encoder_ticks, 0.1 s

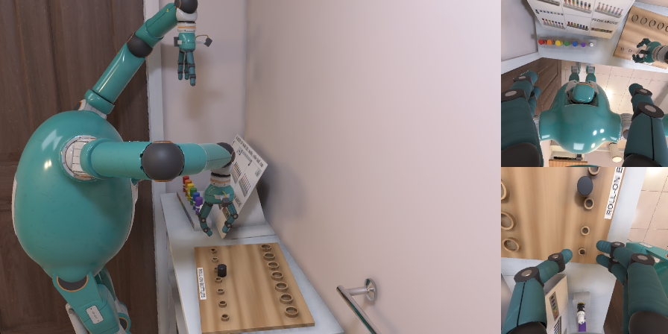R joints 87 87 -82 122 -80 79 51, 357 -303 116, -6 1 -100, -100 -1 6, 34, tips 0 -26 145, 12 25 146, -12 25 147. L joints 148 37 -84 62 -42 114 -24, 339 -4 529, 0 0 -100, 0 -100 0, 126, tips 0 75 145, 12 -74 147, -12 -74 147. Torso joints 486. Base. Camera 30 -1487 723, 32 89 -32, 94 -33 3
3037,3040,1116,3433,1139,2948,2630,34,0,-26,145,12,25,146,-12,25,147,3731,2466,1092,2750,1572,3343,1776,126,0,75,145,12,-74,147,-12,-74,147,486,0,0,2048

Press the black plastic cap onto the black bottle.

2989,3119,1113,3400,1137,2927,2514,34,0,-26,145,12,25,146,-12,25,147,3730,2465,1092,2750,1571,3343,1776,126,0,75,145,12,-74,147,-12,-74,147,486,0,0,2048
